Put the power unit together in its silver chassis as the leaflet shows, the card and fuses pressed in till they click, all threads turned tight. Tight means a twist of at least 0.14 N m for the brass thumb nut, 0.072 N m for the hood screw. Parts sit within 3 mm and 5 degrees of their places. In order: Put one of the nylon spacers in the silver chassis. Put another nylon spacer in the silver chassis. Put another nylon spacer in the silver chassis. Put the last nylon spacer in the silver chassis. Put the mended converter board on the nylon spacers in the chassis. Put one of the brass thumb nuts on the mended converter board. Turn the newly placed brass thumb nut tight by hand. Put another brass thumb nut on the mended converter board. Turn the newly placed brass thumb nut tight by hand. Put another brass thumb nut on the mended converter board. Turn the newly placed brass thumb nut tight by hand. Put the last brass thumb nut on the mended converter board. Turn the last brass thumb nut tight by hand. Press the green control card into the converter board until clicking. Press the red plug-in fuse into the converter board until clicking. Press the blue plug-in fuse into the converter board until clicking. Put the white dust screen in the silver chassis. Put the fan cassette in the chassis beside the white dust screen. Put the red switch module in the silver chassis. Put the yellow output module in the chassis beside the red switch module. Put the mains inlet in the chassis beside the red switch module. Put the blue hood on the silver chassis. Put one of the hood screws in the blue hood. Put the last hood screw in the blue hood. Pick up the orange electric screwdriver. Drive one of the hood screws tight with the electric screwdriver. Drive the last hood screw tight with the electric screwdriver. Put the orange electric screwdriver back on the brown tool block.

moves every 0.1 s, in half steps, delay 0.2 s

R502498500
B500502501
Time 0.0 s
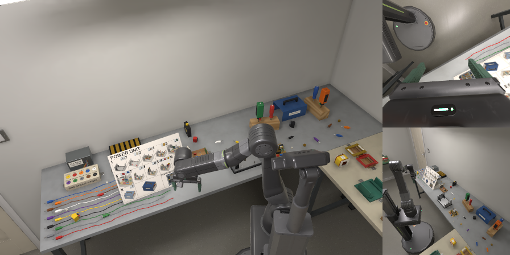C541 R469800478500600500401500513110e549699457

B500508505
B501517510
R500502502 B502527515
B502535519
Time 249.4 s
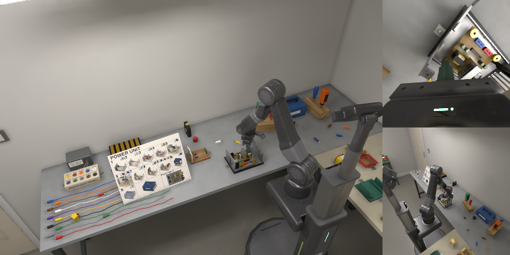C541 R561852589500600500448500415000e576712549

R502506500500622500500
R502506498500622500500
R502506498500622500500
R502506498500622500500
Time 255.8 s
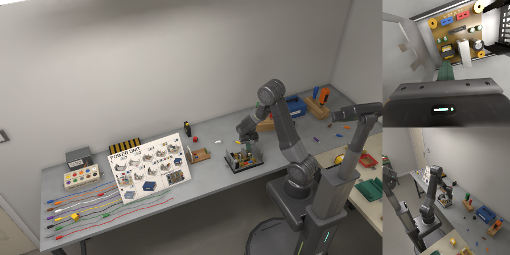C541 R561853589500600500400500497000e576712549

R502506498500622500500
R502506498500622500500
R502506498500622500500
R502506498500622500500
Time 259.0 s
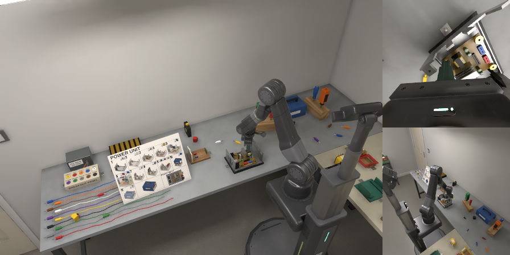C541 R561852589500600500488500401000e576711549

R500500500500382500500
R500500498500382500500
R500500498500380500500
R502498498500380500500
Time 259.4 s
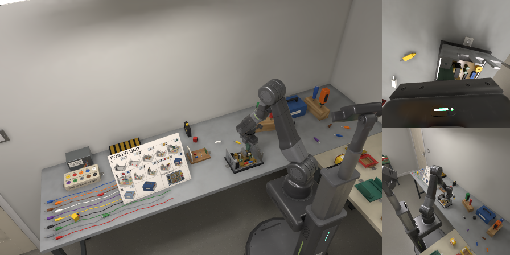C541 R561852589500600500568500427000e577711549

R502498498500382500500
R502500498500382500500
R502504498500390500500
R502506500
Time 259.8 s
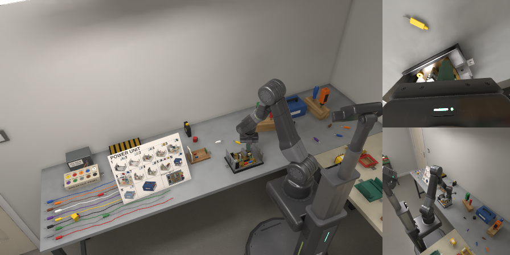C541 R561852589500600500600500506000e577711549

R502506500500498502500
R500506500500558502500
R500506500500598500500
R500506500500616500500
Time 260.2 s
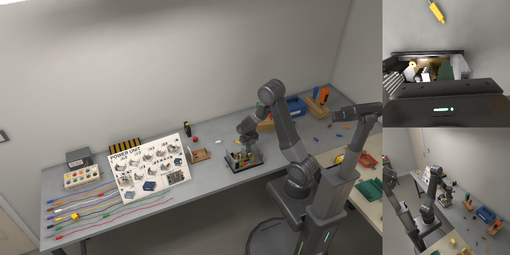C541 R561853589499600500594501535000e576712549

R502506500500622500500
R502506500500622500500
R502506500500622500500
R502506500500622500500
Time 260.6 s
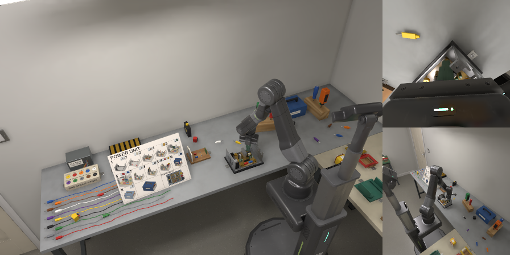C541 R561853589500600500589500454000e576712549

R502506500500622500500
R502506500500622500500
R502506500500622500500
R502506498500622500500
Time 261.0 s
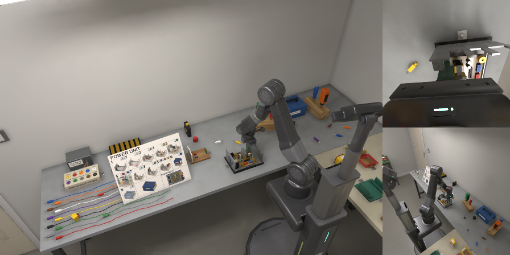C541 R561853589500600500521500402000e576712549

R502506498500622500500
R502506498500622500500
R502506498500622500500
R502506498500622500500
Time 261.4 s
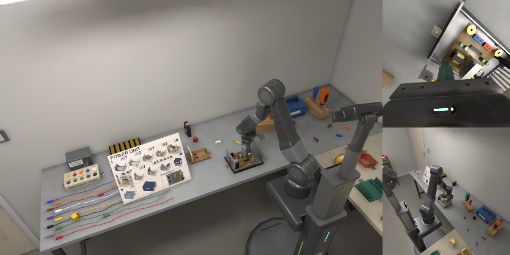C541 R561853589500600500439500421000e576712549

R502506498500622500500
R502506498500622500500
R502506498500622500500
R500506498500622500500
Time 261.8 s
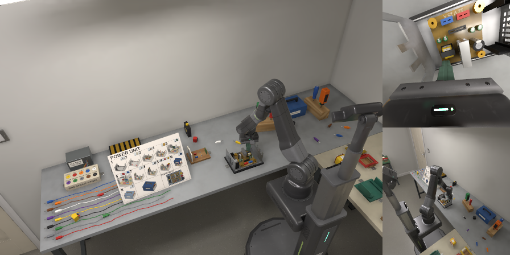C541 R561853589500600500401500486000e576712549

R500506498498622500500
R500506498500620500500
R500506498500622500500
R500506498500622500500
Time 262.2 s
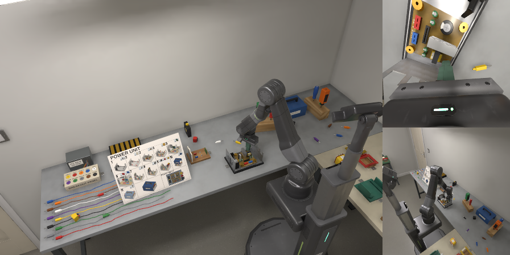C541 R561853589500600499433500575000e576712549

R500506500500622500500
R500506500500622500500
R500506500500614500500
R500506500500572500500
